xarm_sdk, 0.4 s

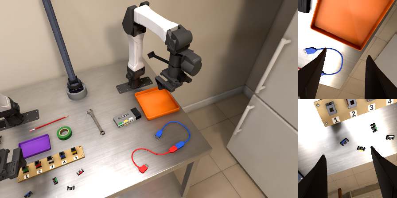R 399 -263 953, 9 13 -99, 8 99 14, 74. L 284 363 984, -2 -3 -100, -22 98 -2, 66. Camera 871 10 1601, -63 29 -72, 42 91 0
right.set_servo_cartesian([399.4, -263.4, 952.9, 172.2, 4.6, 174.5])
right.set_gripper_position(834)
left.set_servo_cartesian([283.8, 362.7, 983.6, -178.7, -1.4, -167.4])
left.set_gripper_position(748)

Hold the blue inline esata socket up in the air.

right.set_servo_cartesian([400.1, -169.7, 969.2, 152.8, 13.6, 158.2])
right.set_gripper_position(732)
left.set_servo_cartesian([349.2, 348.8, 951.2, -179.4, -1.7, -142.0])
left.set_gripper_position(669)
